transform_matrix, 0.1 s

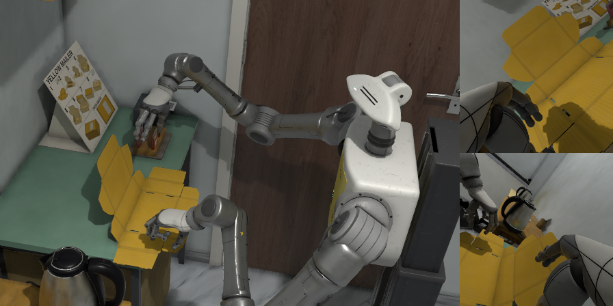R 698 -267 190, 13 25 -96, 32 90 28, 104, tips 9 -10 133, 25 112 135, 7 113 135, -11 43 71. L 577 38 49, 23 -3 -97, -96 17 -23, 47, tips 13 -19 134, 25 -83 136, 7 -82 135, -11 -44 71. Base. Camera 273 1370 1347, 9 -81 -58, -98 -16 8
right matrix: -0.939 0.317 0.133 0.698 0.341 0.905 0.254 -0.267 -0.040 0.284 -0.958 0.190; gripper: 0.104; thumb: 0.009 -0.010 0.133; index: 0.025 0.112 0.135; middle: 0.007 0.113 0.135; ring: -0.011 0.043 0.071
left matrix: -0.174 -0.957 0.230 0.577 -0.985 0.171 -0.032 0.038 -0.009 -0.232 -0.973 0.049; gripper: 0.047; thumb: 0.013 -0.019 0.134; index: 0.025 -0.083 0.136; middle: 0.007 -0.082 0.135; ring: -0.011 -0.044 0.071
base: 0.000 0.000 0.000

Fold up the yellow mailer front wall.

right matrix: -0.960 0.247 0.133 0.657 0.268 0.948 0.172 -0.254 -0.084 0.201 -0.976 0.184; index: 0.026 0.112 0.135
left matrix: -0.169 -0.913 0.371 0.535 -0.986 0.159 -0.059 0.014 -0.006 -0.375 -0.927 0.057; thumb: 0.014 -0.019 0.134; index: 0.026 -0.083 0.135; ring: -0.011 -0.043 0.072
